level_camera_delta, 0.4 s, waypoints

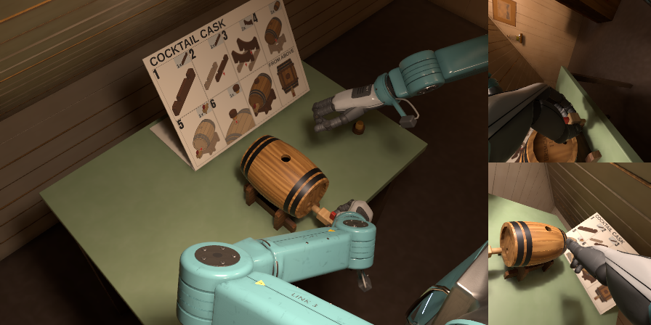R 217 787 684, -9 100 -2, -95 -8 30, 0, tips 64 96 79, 23 81 105, 4 86 113. L 196 865 497, -37 85 38, -71 0 -70, 17, tips 15 -31 124, 21 -63 125, 4 -64 125. Base. Camera 1705, 1 80 60, 100 -1 0

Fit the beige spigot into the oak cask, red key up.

R480498495500509498500t500499501i500500499m500498498 L500500500500500500485t501484495i499512496m500505497 B500500500
